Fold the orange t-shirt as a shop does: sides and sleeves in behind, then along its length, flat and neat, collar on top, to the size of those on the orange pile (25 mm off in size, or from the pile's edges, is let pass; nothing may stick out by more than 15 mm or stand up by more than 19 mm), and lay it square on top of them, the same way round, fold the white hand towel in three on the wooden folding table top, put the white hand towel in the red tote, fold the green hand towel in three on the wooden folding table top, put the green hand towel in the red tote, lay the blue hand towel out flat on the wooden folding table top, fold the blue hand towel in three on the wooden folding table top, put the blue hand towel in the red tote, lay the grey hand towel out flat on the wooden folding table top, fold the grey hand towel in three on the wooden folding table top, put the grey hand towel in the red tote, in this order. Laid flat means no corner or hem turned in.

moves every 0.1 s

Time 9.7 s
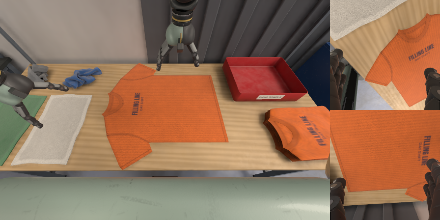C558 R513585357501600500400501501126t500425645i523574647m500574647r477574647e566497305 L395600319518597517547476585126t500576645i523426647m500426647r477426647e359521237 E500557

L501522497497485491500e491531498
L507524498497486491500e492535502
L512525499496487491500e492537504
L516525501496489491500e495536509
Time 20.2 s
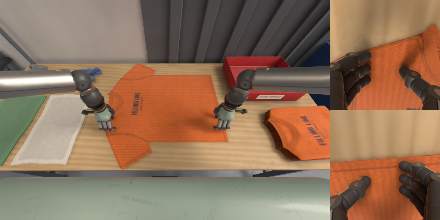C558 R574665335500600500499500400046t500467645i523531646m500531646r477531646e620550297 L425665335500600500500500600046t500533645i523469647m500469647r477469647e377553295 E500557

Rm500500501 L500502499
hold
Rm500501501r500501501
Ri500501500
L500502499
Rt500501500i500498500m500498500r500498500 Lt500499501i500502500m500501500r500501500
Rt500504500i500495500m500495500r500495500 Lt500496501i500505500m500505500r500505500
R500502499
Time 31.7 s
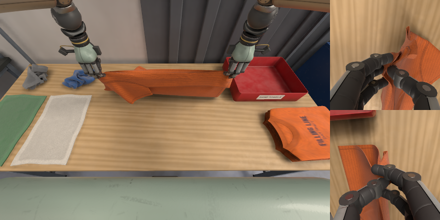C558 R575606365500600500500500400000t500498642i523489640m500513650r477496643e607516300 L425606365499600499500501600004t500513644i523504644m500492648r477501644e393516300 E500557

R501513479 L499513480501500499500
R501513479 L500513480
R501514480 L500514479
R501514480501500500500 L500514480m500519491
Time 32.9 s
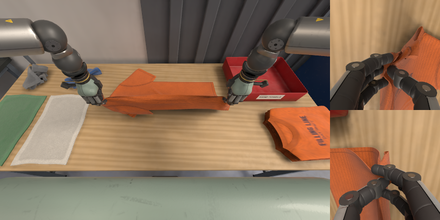C558 R576625342501600508500508400000t500498642i523489640m500513650r477496643e624526288 L424625342500600508500492600003t500512644i523504644m500492648r477501644e375526288 E500557

R500516480503500500500e510510492 L500515480504500499500
R500515480503500500500e511515491 L500515480503500499500e489515491
R500515480503500500500e512519490 L500515480503500500500e489518492
R501515480503500500500 L500515480503500500500e491517492
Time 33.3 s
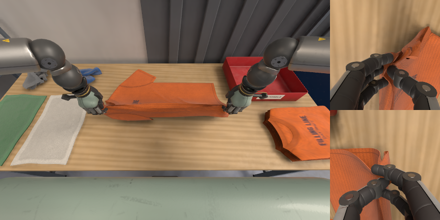C558 R576631335501599512500512401000t500498642i523489640m500513650r477496643e629532284 L424631335500599512500488599003t500512644i523504644m500492648r477501644e370532284 E500557

R501515481503500500500 L500515481503500500500e490515491
R501515481503501501500e510516490 L500515481503500500500e492516491
R500512484503501501500e509517491 L500511484503499500500e493514491
R501509487502500500500e506514493 L500508488e493512493
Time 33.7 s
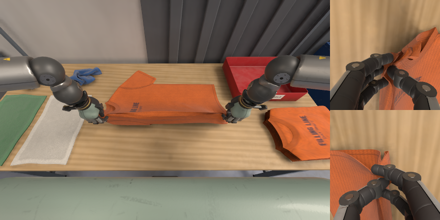C558 R576638327500599517500517401000t500498642i523489640m500513650r477496643e633538279 L424638327500599517500483599003t500512644i523504644m500492648r477501644e367538280 E500557

R501504493 L500504493501500500500e497506497
R500501497
hold
hold
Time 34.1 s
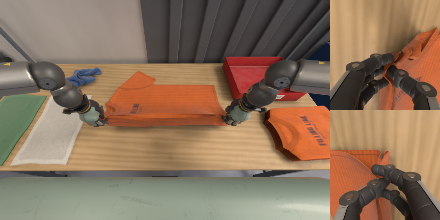C558 R576639326500598518500518402000t500498642i523489640m500513650r477496643e634540279 L424639326500598518500482598003t500512644i523504644m500492648r477501644e366540279 E500557

hold
hold
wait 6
R500502495501501500500 L499502496501500500500
R500505491502501500500 L499505492502500500500
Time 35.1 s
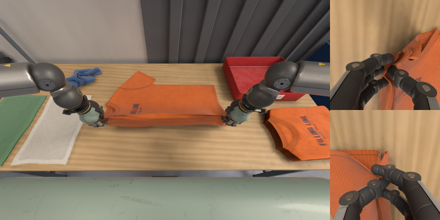C558 R576640325500598518500518402000t500498642i523489640m500513650r477496643e634540278 L424640325500598518500482598003t500512644i523504644m500492648r477501644e366540279 E500557

R500508487503500500500 L500508487503500500500
R500510484503500500500 L500510484503500500500
R500512483503501500500 L500511482503500500500e493515489
R500513483504501500500e507516489 L500512482504499500500e493517487
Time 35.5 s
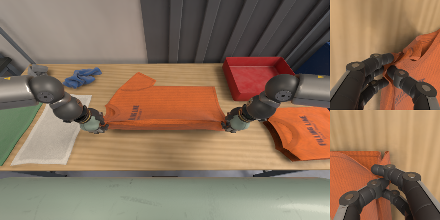C558 R575645319500597523499523403000t500498642i523489640m500513650r477496643e636543275 L424645319500597523501477597003t500512644i523504644m500492648r477501644e363544276 E500557

R501513482504500500500 L500512483504499500500e494514489
R501512482503500500500 L500512484503500499500e494508489
R500512483 L500512483503500499500e494508488
R500513484502500500500 L500512483503500500500e495511489
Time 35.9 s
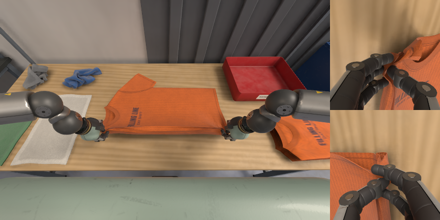C558 R575650313500596526500526404000t500498642i523489640m500513650r477496643e638548271 L424650313500596527500473596003t500512644i523504644m500492648r477501644e361548271 E500557

R500512484503500500500e506514486 L500512484502500500500e495514489
R501512483503501500500 L499512484502500500500
R501513483503501500500 L500513483503499500500
R501513484503500500500 L500512483503499500500
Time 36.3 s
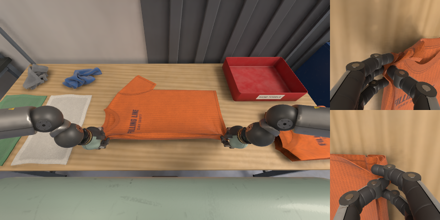C558 R575656306501595530500530405000t500498642i523489640m500513650r477496643e640554266 L424656306500595530500470595003t500512644i523504644m500492648r477501644e359554266 E500557

R501513483502500500500 L500512484503500500500
R500513483502500500500 L500512484e495512483
R500511482e505510483 L499512482e495510483
R501509482 L499510482501500500500e496505485
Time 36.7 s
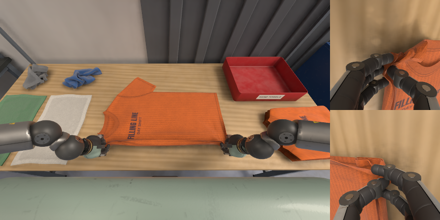C558 R575661299501595532500532405000t500498642i523489640m500513650r477495643e642557260 L424662300500595532500468595003t500512644i523504644m500492648r477501644e357558260 E500557

R501507485 L500506485
R501505489 L500504489
L499502494
hold
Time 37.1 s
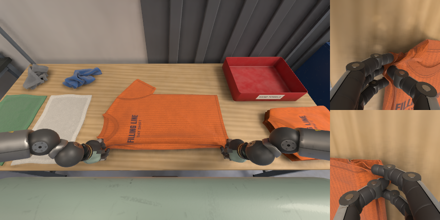C558 R576663296500595532500532405000t500498642i523489640m500513650r477495643e643559256 L424663297500595533501467595003t500512644i523504644m500492648r477501644e357558257 E500557

R500500499
hold
hold
Rt500519488
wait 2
R500499498t500517489i500501500m500476489r500496497 L501499498500499499500t500476487i500508496m500517492r500506496
R499499498501500501500t500502497i500515504m500490494r500509501 Lt500490494i500494500m500504496r500494500
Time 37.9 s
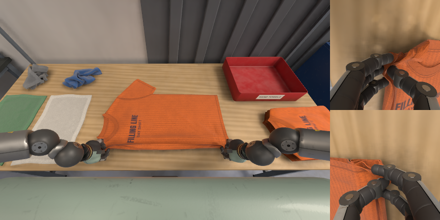C558 R575663296500595532500532405000t500498642i523490640m500513650r477496643e643559256 L425663296501595532500468595003t500512644i523504644m500492648r477501644e357558256 E500557

R499499498t500480503i500531507m500509497r500520503 L501498498t500510500i500474503m500486499r500480503
R500498498t500470503i500534505m500513497r500531503 Lt500520501i500469502m500479499r500475502
R500497498t500469503i500528503m500518498r500528502 L501497499t500523502i500475501m500478500r500479502
R499497498t500481501i500519500 L501497498t500515501i500484500m500487500r500483500
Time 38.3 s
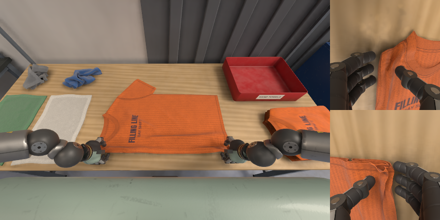C558 R575663296500594533500533406032t500475645i523522646m500524647r477523646e643558255 L425663296500595532500468595034t500526645i523476647m500474647r477479646e356558256 E500557

R499497497t500492500i500509500 L500497497r500490500
R500497496m500503500r500503500 L500497496i500497500
R500497495 L500497495i500499500r500498500
R500498495 L500497495
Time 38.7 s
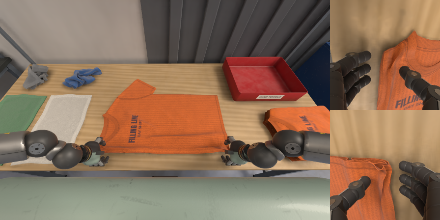C558 R575661294500594533500533406047t500467645i523531646m500531646r477531646e643558253 L425661295500595533500467595047t500533645i523469647m500469647r477469646e356558255 E500557

R500497495 L500497495
R500496496 L500497496
R500496497 L500497497
hold
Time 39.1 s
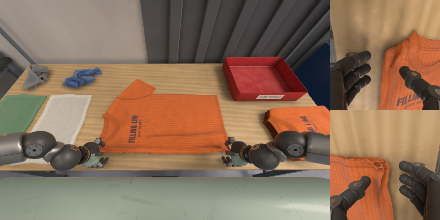C558 R575660293499594533500533406047t500467645i523531646m500531646r477531646e644558252 L425660293500595532500468595047t500533645i523469647m500469647r477469646e356558254 E500557

R500499499
R500499499
hold
L500499499
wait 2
Le500504497
hold
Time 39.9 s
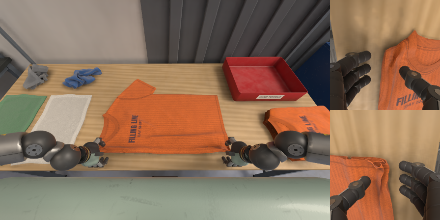C558 R575660293500594533500533406047t500467645i523531646m500531646r477531646e644558252 L425660294501595533500467595047t500533645i523469647m500469647r477469646e356558253 E500557

Le500505495
hold
Le500505495
hold
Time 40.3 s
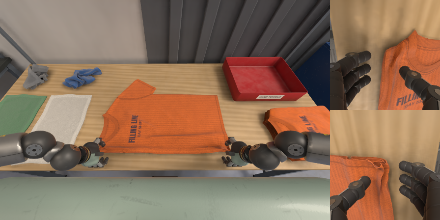C558 R575660293500594533500533406047t500467645i523531646m500531646r477531646e644558252 L425660293501595532500468595047t500533645i523469647m500469647r477469646e356560251 E500557

Le500505496
hold
Le500504496
hold
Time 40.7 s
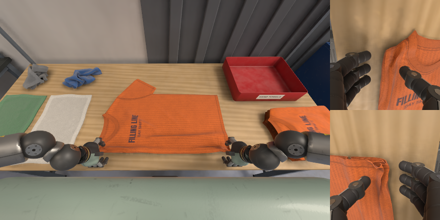C558 R575660293500594533500533406047t500467645i523531646m500531646r477531646e644557252 L425660294501595533500467595047t500533645i523469647m500469647r477469646e356561249 E500557

Le500505495
hold
hold
Le500505496
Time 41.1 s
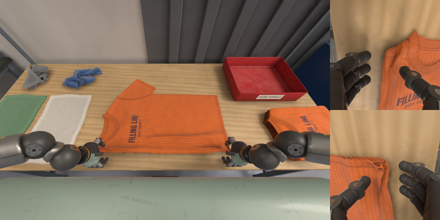C558 R575660293500594533500533406047t500467645i523531646m500531646r477531646e644558252 L425660293501595532500468595047t500533645i523469647m500469647r477469646e356563248 E500557

hold
Le501506495
hold
L500500499e501507495
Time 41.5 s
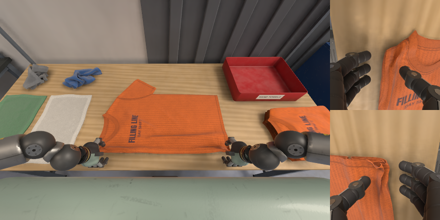C558 R575660293500594533500533406047t500467645i523531646m500531646r477531646e644558252 L425660293501595532499468595047t500533645i523469647m500469647r477469646e356565246 E500557

Le501508494
hold
Le501507494
R499498501499500500500e499503504 L502497501500500500500
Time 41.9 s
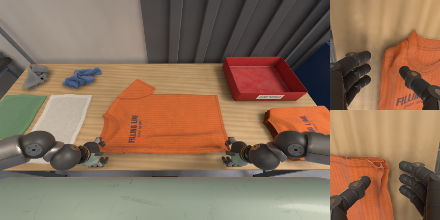C558 R575660293500594533500533406047t500467645i523531646m500531646r477531646e644558252 L425660294501595532499468595047t500533645i523469647m500469647r477469646e356568244 E500557

R500495502497500500500e498509504 L502495501498500500500e506522498
R500493502496500500500e498511501 L502493503497501500500e511534497
R501493502496500500500e498514501 L502493502496501501500e515545495
R501493503496500500500e497512503 L502493503496500500500
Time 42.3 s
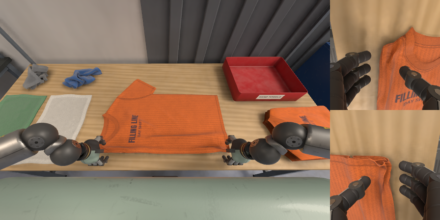C558 R575658294499596528500528404047t500467645i523531646m500531646r477531646e643562252 L426658294501596528500472596047t500533645i523469647m500469647r477469646e360581242 E500557

R500493504496501500500e496509510 L503493504496500500500e506508522
R500493506496501499500 L501493505496500501500e499486532
R501493508496500499500 L498493506495500501500e497478532
R500493507495500500500 L499494505495500500500e499480527
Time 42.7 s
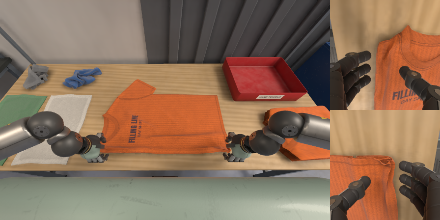C558 R575656296500597522499522403047t500467645i523531646m500531646r477531646e642564257 L427655296501597523500477597047t500533645i523469647m500469647r477469646e360579253 E500557

R500493505495500500500 L500494504495500500500e501481526
R500492507495500500500 L500492506495500500500e501480525
R500491513495500500500 L499490513495500500500e504481526
R500490519494500500500 L500490519494500500500e505482528
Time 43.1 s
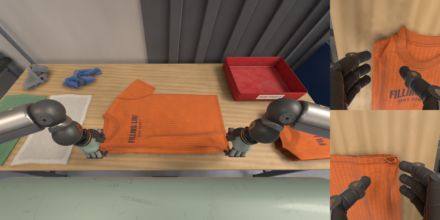C558 R575652299500599515499515401047t500467645i523531646m500531646r477531646e640565262 L427652299500599516500484599047t500533645i523469647m500469647r477469646e361570263 E500557

R500490522494500500500e492497523 L500490523494500500500e507482528
R500491529494500500500e490492528 L500490531494500500500e510484530
R500492536495500500500e487490531 L500491538495500500500e513486532
R500495540497500500500e486489531 L500494542497500500500e515486531
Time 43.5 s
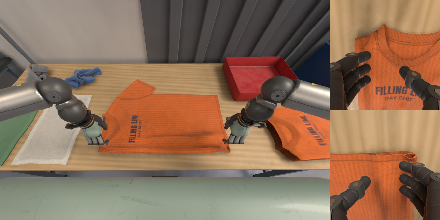C558 R576648313500600505499505400047t500467645i523531646m500531646r477531646e636562273 L427648313500600506500494600047t500533645i523469647m500469647r477469646e364563276 E500557

R500498540498500500500e486488529 L500498542498500500500e516484530
R500501539e484488528 L500501542499500500500e516480530
R500502539499500500500e483487528 L500502543499500500500e518480529
R500502539e481486528 L500502543e521481530
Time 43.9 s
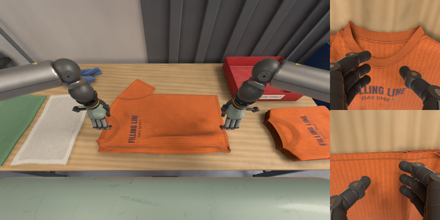C558 R576648328500600502499502400047t500467645i523531646m500531646r477531646e630556285 L427648329500600503500497600047t500533645i523469647m500469647r477469646e371555288 E500557

R500503540e479487528 L500503543500500500500e522490528
R500504540499500499500e477493527 L499504542499500500500e523497525
R500505539e476499525 L500505540e524502525
R500508536 L500508538
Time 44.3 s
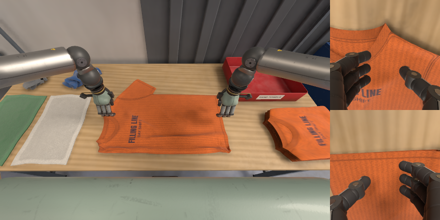C558 R576651348500600500499500400047t500467645i523531646m500531646r477531646e620553296 L427650351500600500500500600047t500533645i523469647m500469647r477469646e381552299 E500557

R500511531500500500500 L500511533500500500500
R500513526 L500512527
R500512521 L500512522
R500507511 L500507511
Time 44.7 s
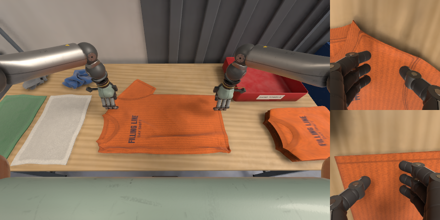C558 R576656360500600499499499400047t500467645i523531646m500531646r477531646e612556303 L427656363501600500500500600047t500533645i523469647m500469647r477469646e390555306 E500557

L500502502
hold
hold
hold
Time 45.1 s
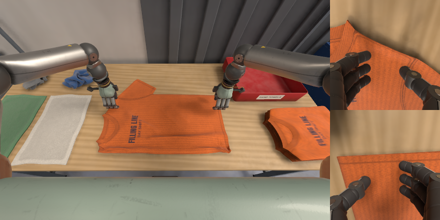C558 R576657361500600500499500400047t500467645i523531646m500531646r477531646e611556304 L427656364500600500500500600047t500533645i523469647m500469647r477469646e391556306 E500557

hold
R500502499 L500502500
R500505499 L501504500
R499507499500499500500 L501507500
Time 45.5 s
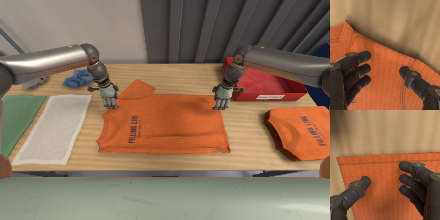C558 R576658361500600500499500400047t500467645i523531646m500531646r477531646e611557304 L427658365500600500500500600047t500533645i523469647m500469647r477469646e391556307 E500557

R499509499 L502510500500500501500
R499510499 L502511500
R499510499 L502511501
R499508499 L501508501
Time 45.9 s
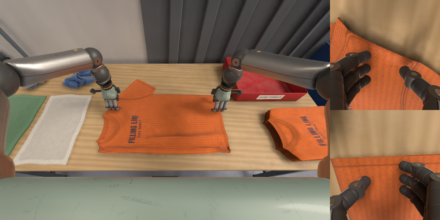C558 R575663361500600500500500400047t500467645i523531646m500531646r477531646e610559304 L427663365499600500500500600047t500533645i523469647m500469647r477469646e393559308 E500557

R500506499 L501505500
L500502499
hold
hold
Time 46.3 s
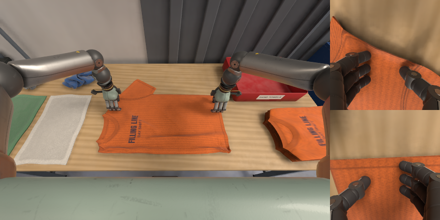C558 R575664361500600500500500400047t500467645i523531646m500531646r477531646e609560305 L428664366499600500500500600047t500533645i523469647m500469647r477469646e394560308 E500557

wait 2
R500500499 L500500499
R500502499 L500502499
R499503498 L500503499
R499502498 L500502499
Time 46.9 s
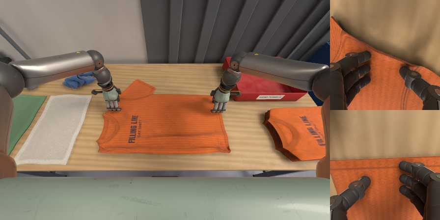C558 R575665361500600500500500400047t500467645i523531646m500531646r477531646e609561305 L428665366499600500500500600047t500533645i523469647m500468647r477469646e394560308 E500557

R500502499 L500502498
R500503499 Lm500501500
Rm500500501 L500503499
R500502499i500501501r500500501
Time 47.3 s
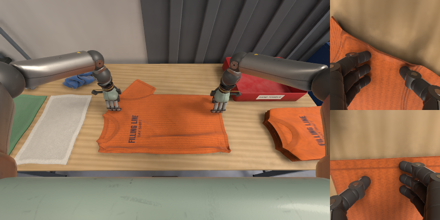C558 R575665362500600500500500400047t500467645i523531646m500531646r477531646e609561305 L428665366499600500500500600047t500533645i523469646m500469647r477469646e395561309 E500557

L500502499
hold
Rt500501500 Li500499500
hold
Lt500499500
Lr500500501
Rt500502500i500499500m500498500r500498500 Lt500498500i500501500m500502500r500501500
Rt500505500i500495500m500495500r500495500 Lt500495500i500504500m500505500r500505500
hold
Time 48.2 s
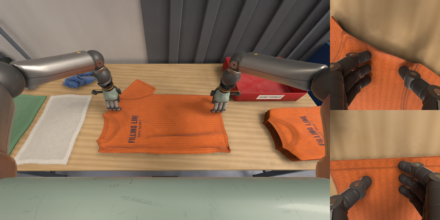C558 R575665362500600499500499400042t500470645i523529647m500529647r477529647e609561306 L428665366500600500500500600043t500531645i523471646m500471647r477471646e395561309 E500557

Rt500505500i500495500m500495500r500495500 Lt500495500i500505500m500505500r500505500
Rt500505500i500495500m500495500r500495500 L500502499t500495500i500504500m500505500r500505500
Rt500505500i500495500m500495500r500495500 Lt500495500i500504500m500505500r500505500
Rt500505500i500495500m500495500r500495500 Lt500495500i500504500m500505500r500505500
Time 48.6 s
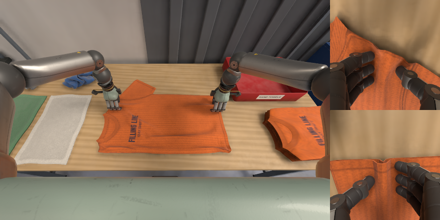C558 R575665362500600499500499400032t500475645i523523646m500524647r477524647e609561305 L428665366500600500500500600033t500526645i523475646m500476646r477476646e395561309 E500557

R500502499t500505500i500495500m500495500r500495500 Lt500495500i500504500m500505500r500505500
Rt500505500i500495500m500495500r500495500 Lt500495500i500504500m500505500r500505500
Rt500505500i500495500m500495500r500495500 Lt500495500i500504500m500505500r500505500
Rt500505500i500495500m500495500r500495500 Lt500495500i500504500m500505500r500505500
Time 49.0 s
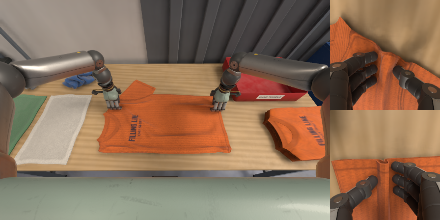C558 R575665362500600500500500400023t500479645i523519646m500520646r477520646e609561305 L428665366500600500500500600024t500522645i523480646m500480646r477480646e395561309 E500557

Rt500505500i500495500m500495500r500495500 Lt500495500i500504500m500505500r500505500
Rt500505500i500495500m500495500r500495500 Lt500495500i500504500m500505500r500505500
Rt500505500i500495500m500495500r500495500 Lt500495500i500504500m500505500r500505500
Rt500505500i500495500m500495500r500495500 L499503498t500495500i500504500m500505500r500505500
